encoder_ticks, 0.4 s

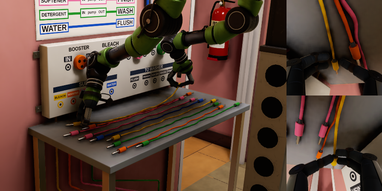R joints -3 9 65 -30 -97 -19, 503 -286 49, 28 -22 -94, 83 54 12, 4, tips 0 -10 127, 12 11 130, -12 12 132. L joints -2 17 47 -30 -86 -19, 522 287 6, 27 18 -95, -80 59 -12, 22, tips 0 20 130, 12 -19 131, -12 -19 131. Torso joints 816. Base. Camera -532 1157 530, 63 -72 -29, -75 -66 4
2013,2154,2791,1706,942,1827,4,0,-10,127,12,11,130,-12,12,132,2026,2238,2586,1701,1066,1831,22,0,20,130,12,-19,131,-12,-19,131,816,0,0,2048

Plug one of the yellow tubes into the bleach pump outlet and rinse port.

2012,2156,2789,1706,942,1827,0,0,4,118,12,-1,123,-12,-4,121,2040,2258,2540,1692,1098,1830,19,0,17,131,12,-15,131,-12,-15,131,816,0,0,2048
